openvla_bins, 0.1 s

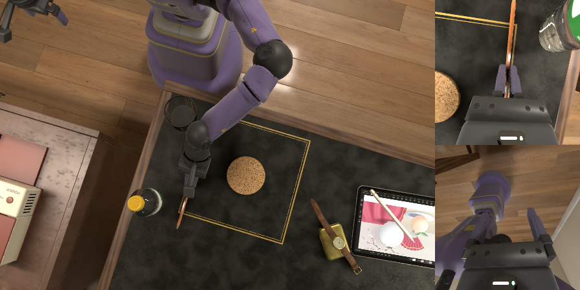R -388 -295 834, 0 12 99, -96 -29 4, 68. L -68 95 941, -17 66 73, -96 -29 4, 7. Camera 961, 0 -13 -99

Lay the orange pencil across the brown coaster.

128 128 128 128 128 128 255 128 128 128 128 128 128 26
